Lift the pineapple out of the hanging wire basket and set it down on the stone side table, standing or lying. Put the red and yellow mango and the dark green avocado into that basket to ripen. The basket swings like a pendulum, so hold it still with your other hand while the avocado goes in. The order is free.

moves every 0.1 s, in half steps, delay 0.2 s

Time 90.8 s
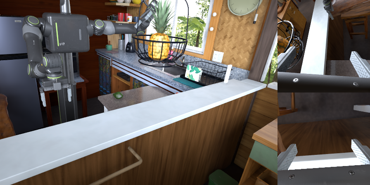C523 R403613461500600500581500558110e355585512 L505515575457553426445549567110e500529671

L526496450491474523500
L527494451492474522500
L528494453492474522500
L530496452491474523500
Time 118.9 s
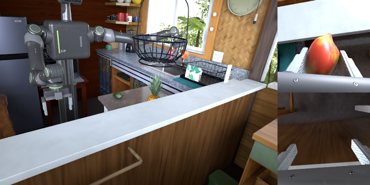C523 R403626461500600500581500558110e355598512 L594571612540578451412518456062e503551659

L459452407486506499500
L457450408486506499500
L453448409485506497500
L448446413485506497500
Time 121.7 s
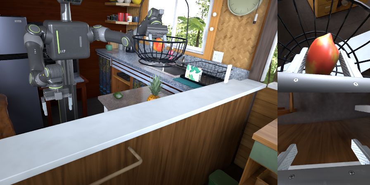C523 R403626461500600500581500558110e355598512 L527541487509569428401500487062e483541580

L467524486503502500500
L481520495
L491514505500500500518
L496512511
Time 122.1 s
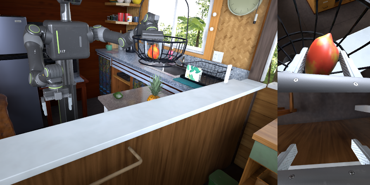C523 R403626461500600500581500558110e355598512 L521548481508572431401500489062e478542575

L496512511
hold
hold
hold
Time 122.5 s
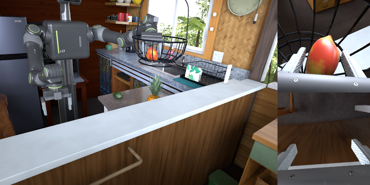C523 R403626461500600500581500558110e355598512 L521550480508572431401501489078e478542575

hold
hold
hold
R508494501496498493460 L490490513
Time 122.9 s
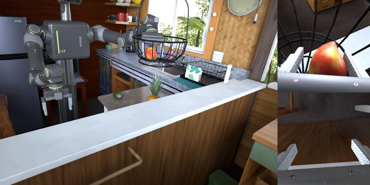C523 R403626461500600500581500558110e355598512 L521550480507572431401500489080e478542575

R524488498493494485460 L490476519
R543478495490488479460 L499460533496500501500
R559468495491484474500 L513454547494500502500
R568458500490482469500 L523452556494500505500
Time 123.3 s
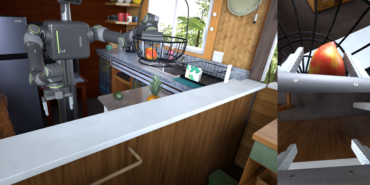C523 R406625460505600498580497560110e355598512 L521548481507572431401500489080e478541575

R571452503490482466500 L529446562491500505500
R570446506490480466500 L529442569487496503500
R567442509490480469460 L526438578483492501500
R566438513490480469500 L521440584480492498500
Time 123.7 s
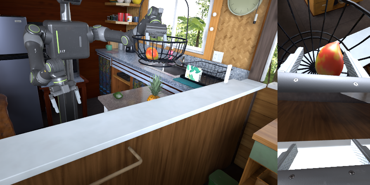C523 R420616459527596493569486571100e357596512 L526537491506569428401497489080e484539581

R563434515491480468500 L513442591479492494514
R559432518491480468500 L504454598481494490500
R558428522491480468500 L497466602484496484500
R556426526491478468500 L491492601493504480500
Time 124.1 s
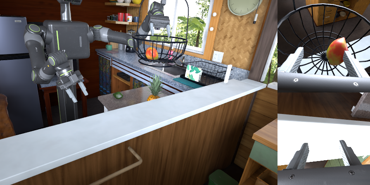C523 R436603461550586492553477582060e361593511 L532524508512558420401497484080e494545595

R553422529490478469500 L487520597504512476500
R551420530490480469500 L486554577511518475500
R550420534491480468500 L487580556515522474500
R546418537491478468500 L487596534518526477500
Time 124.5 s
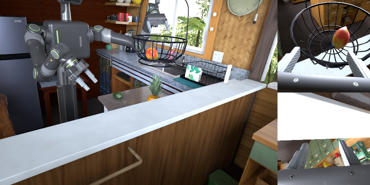C523 R449586466570572496533473590060e364589510 L531522530518552417402511486094e502553616

R545416538491478468500 L486604524520526480500
R543414539491480468500 L484608518521524482500
R540414545491480468500 L483610517520526483500
R538410549490478469500 L479610518518526485500
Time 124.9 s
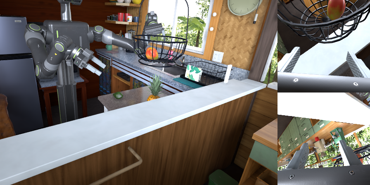C523 R460568474585553505511474596060e368584509 L529542539513560421404529506094e502564629

R537410550490480469500 L475608521520526486500
R534408553491480468500 L474606522521528488500
R532408554491480468500 L471606524518528490500
R531410555491480468500 L465604530516530492500
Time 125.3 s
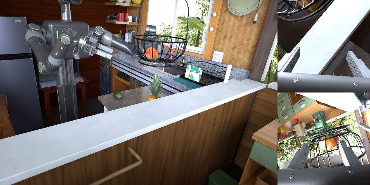C523 R470548484593533516491481598060e374579510 L525566542506570429412537530094e499576634

R529410557491480468500 L461600535516530492500
R522418554493482472500 L458596540516532494500
R516430547492486475500 L456592547516532494500
R510450534495490481500 L451586551515534496500
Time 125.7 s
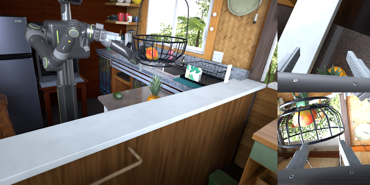C523 R478528496595512529472491596060e380571511 L518590548496579439425538554094e494587639

R502470522497494490500 L451580554514534498500
R496486511499496496500 L451574557513534500500
L449568561512536498500
L449560564511536501500
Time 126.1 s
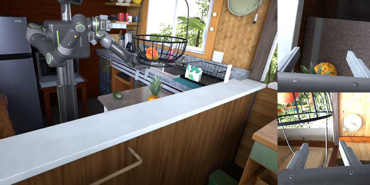C523 R482517503593501536464500593060e384566513 L508609559484586451442532575094e488596647

L449554566511536501500
L450550568511536501500
L450548568510536502500
L450542571508536504500
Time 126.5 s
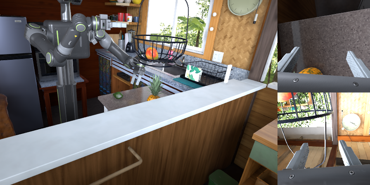C523 R482516503593500537463500593060e384566512 L498623572472589465466525591094e482601655

L451538572508534504500
R495500504 L451534575507534505500
L451532578508536506500
L453528578508536506500
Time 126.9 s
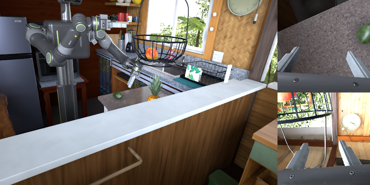C523 R482516503593500537463500593060e384566512 L487633588463591480491518598094e476604665

L454524575505536506500
L458520569505532506500
L465518561505528506500
L475512542504520505500
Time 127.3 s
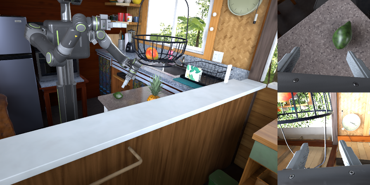C523 R482516503593500537463500593060e384566513 L477640604455589495518514597094e471605674

L483506527503510503500
L492502512501504502500
hold
L498500501
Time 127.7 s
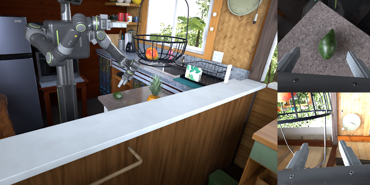C523 R482516503593500537463500593060e384566513 L471642614452587505532512594094e467606679

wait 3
L497500503
L498500504
hold
hold
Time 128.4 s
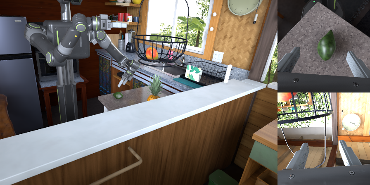C523 R482516503593500537463500593060e384566513 L471642614451587506533512594094e467606679

hold
L491512505498500494500
L485526507495502491500
L476542509495502488500
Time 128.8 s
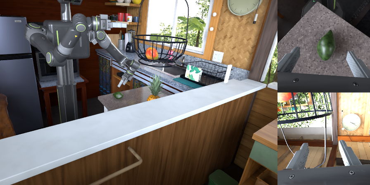C523 R482516503593500537463500593060e384566513 L471643615452587506533512594094e467606680

R495500504 L471556512496502485500
R508500509 L474560509495502488500
R524500519 L481558505
R550500531 L487552503
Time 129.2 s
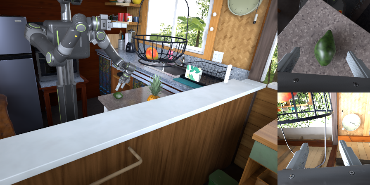C523 R482516503593500537463500593060e384566513 L466653617460592503536512593094e458611682

R567500540499500498494 L491544502500500500494
R566502538 L491538502
R553502532 L491532502
R531500521 L490524501
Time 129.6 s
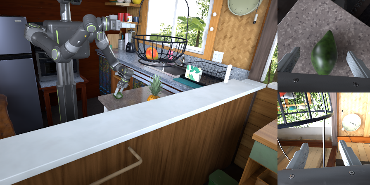C523 R495516510593500537463500593060e390561518 L464664617461592503536513592094e448616681

R513498513500502500494 L493516501500498497500
R500500506 L494508500500500497494
R494500505500500500494
L498500501500500500500
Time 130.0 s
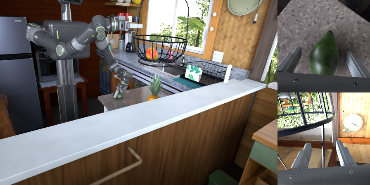C523 R503516513593500537463501593049e395556522 L463669617461592503536512593083e444619680

R494500505500500500494 L500500503500500500494
hold
R492500506500500500494 L497500503500500500494
L496500501
